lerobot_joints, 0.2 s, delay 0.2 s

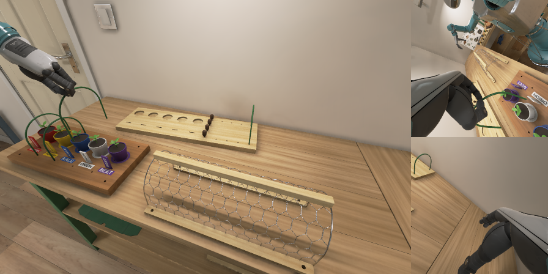R joints 89 54 -27 118 70 -115 43, 502 -308 239, 0 0 -100, 100 0 0, 96, tips 15 -12 123, 21 106 124, 4 106 125. L joints 90 90 -41 73 126 -106 -88, 418 538 231, 35 -4 -94, -13 99 -8, 0, tips 17 -38 106, 19 -52 108, 6 -45 63. Torso joints 172. Base. Head 27 37. Camera 206 40 417, 70 37 -61, 46 -89 0
{"right_j1.pos": 89.1, "right_j2.pos": 54.2, "right_j3.pos": -27.5, "right_j4.pos": 117.5, "right_j5.pos": 70.4, "right_j6.pos": -115.3, "right_j7.pos": 42.7, "right_grip.pos": 100, "right_thumb_x.pos": 15.0, "right_thumb_y.pos": -12.0, "right_thumb_z.pos": 123.1, "right_index_x.pos": 21.2, "right_index_y.pos": 105.6, "right_index_z.pos": 124.2, "right_middle_x.pos": 4.1, "right_middle_y.pos": 106.3, "right_middle_z.pos": 125.3, "left_j1.pos": 90.1, "left_j2.pos": 89.6, "left_j3.pos": -40.7, "left_j4.pos": 73.0, "left_j5.pos": 125.8, "left_j6.pos": -106.1, "left_j7.pos": -87.8, "left_grip.pos": 0, "left_thumb_x.pos": 17.3, "left_thumb_y.pos": -38.0, "left_thumb_z.pos": 105.6, "left_index_x.pos": 19.1, "left_index_y.pos": -52.0, "left_index_z.pos": 107.6, "left_middle_x.pos": 6.4, "left_middle_y.pos": -44.5, "left_middle_z.pos": 63.2, "t1.pos": 172.2, "forward.pos": 0.0, "left.pos": 0.0, "turn_left.pos": 0.0, "pan.pos": 27.4, "tilt.pos": 37.4}

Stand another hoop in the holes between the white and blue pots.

{"right_j1.pos": 89.1, "right_j2.pos": 54.1, "right_j3.pos": -27.5, "right_j4.pos": 117.5, "right_j5.pos": 70.3, "right_j6.pos": -115.3, "right_j7.pos": 42.6, "right_grip.pos": 100, "right_thumb_x.pos": 15.0, "right_thumb_y.pos": -12.0, "right_thumb_z.pos": 123.1, "right_index_x.pos": 21.2, "right_index_y.pos": 105.6, "right_index_z.pos": 124.3, "right_middle_x.pos": 4.0, "right_middle_y.pos": 106.3, "right_middle_z.pos": 125.3, "left_j1.pos": 83.7, "left_j2.pos": 98.0, "left_j3.pos": -49.4, "left_j4.pos": 73.1, "left_j5.pos": 133.1, "left_j6.pos": -100.1, "left_j7.pos": -100.5, "left_grip.pos": 0, "left_thumb_x.pos": 18.2, "left_thumb_y.pos": -41.0, "left_thumb_z.pos": 104.1, "left_index_x.pos": 19.5, "left_index_y.pos": -47.1, "left_index_z.pos": 104.6, "left_middle_x.pos": 6.4, "left_middle_y.pos": -44.6, "left_middle_z.pos": 63.1, "t1.pos": 172.2, "forward.pos": 0.0, "left.pos": 0.2, "turn_left.pos": 0.0, "pan.pos": 27.3, "tilt.pos": 37.5}
